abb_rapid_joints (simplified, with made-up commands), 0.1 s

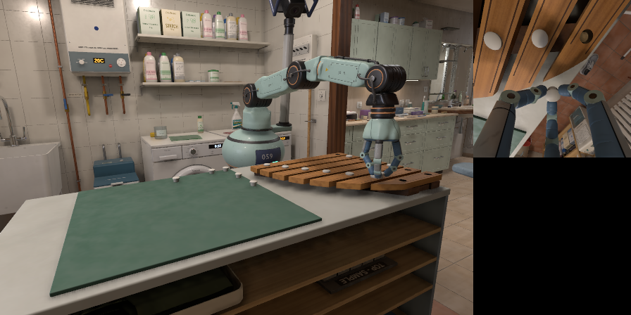R joints 3 70 28 0 76 -3, 714 -38 81, 3 -1 -100, 100 -1 3, 21, tips 0 -18 146, 17 10 146, -15 8 147. Torso joints 317. Base. Camera 1192 -716 294, -88 43 -21, 45 89 -3
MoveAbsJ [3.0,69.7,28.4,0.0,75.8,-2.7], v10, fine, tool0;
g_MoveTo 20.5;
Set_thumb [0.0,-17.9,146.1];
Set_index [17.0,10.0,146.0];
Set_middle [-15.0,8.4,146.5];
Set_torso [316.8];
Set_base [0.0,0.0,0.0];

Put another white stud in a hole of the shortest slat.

MoveAbsJ [3.0,69.8,28.3,0.0,75.9,-2.7], v150, fine, tool0;
g_MoveTo 5.8;
Set_thumb [0.0,-7.7,142.1];
Set_index [4.9,2.1,139.9];
Set_middle [-1.0,1.4,139.5];
Set_base [0.0,24.7,0.1];
